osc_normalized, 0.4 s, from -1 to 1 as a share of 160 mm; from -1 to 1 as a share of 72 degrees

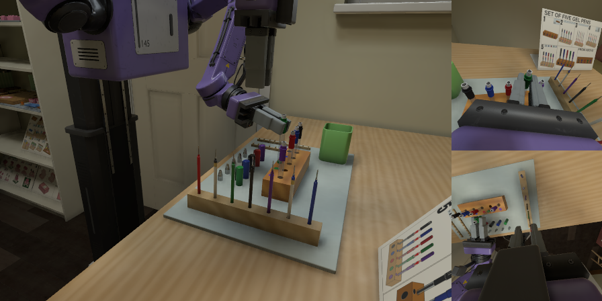R 498 -264 272, 0 0 -100, -3 -100 0, 20. L 507 -94 151, 92 -28 -26, -30 -95 -1, 14. Base. Camera 630 -701 333, -36 86 -37, 92 39 2

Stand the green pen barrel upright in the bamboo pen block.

[0.000, 0.000, 0.000, 0.000, 0.000, 0.000, 0.57, 0.055, -0.018, -0.020, 0.003, -0.001, 0.001, 1.00, 0.000, 0.000, 0.000]
